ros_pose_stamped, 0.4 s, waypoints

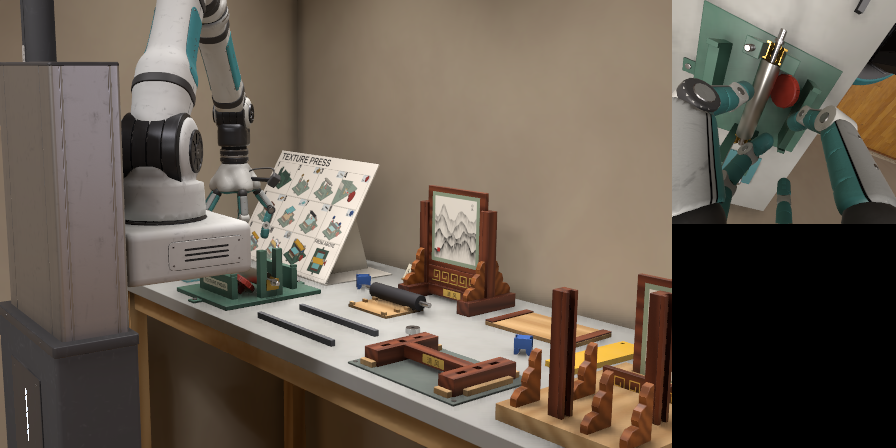R 389 377 140, 0 -1 -100, -90 44 0, 133, tips 0 -59 146, 19 -6 145, 48 66 147, -48 66 147, -19 -6 145. Base. Camera -514 -1349 494, 55 82 -17, 83 -56 0
pose: {position: {x: 0.3893, y: 0.3768, z: 0.1398}, orientation: {x: 0.529, y: -0.849, z: 0.003, w: 0.003}}
gripper: {position: 0.1325}
thumb: {thumb_x: 0.0000, thumb_y: -0.0593, thumb_z: 0.1464}
index: {index_x: 0.0185, index_y: -0.0063, index_z: 0.1452}
middle: {middle_x: 0.0479, middle_y: 0.0662, middle_z: 0.1467}
ring: {ring_x: -0.0482, ring_y: 0.0662, ring_z: 0.1467}
little: {little_x: -0.0188, little_y: -0.0062, little_z: 0.1448}
base: {forward: 0.0000, left: 0.0000, turn_left: 0.000}

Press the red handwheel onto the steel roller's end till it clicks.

pose: {position: {x: 0.3896, y: 0.3767, z: 0.1399}, orientation: {x: 0.526, y: -0.850, z: 0.001, w: 0.002}}
gripper: {position: 0.1550}
thumb: {thumb_x: 0.0000, thumb_y: -0.0683, thumb_z: 0.1474}
index: {index_x: 0.0255, index_y: -0.0083, index_z: 0.1442}
middle: {middle_x: 0.0569, middle_y: 0.0782, middle_z: 0.1407}
ring: {ring_x: -0.0582, ring_y: 0.0791, ring_z: 0.1397}
little: {little_x: -0.0268, little_y: -0.0082, little_z: 0.1448}
base: {forward: 0.0000, left: 0.0001, turn_left: 0.000}
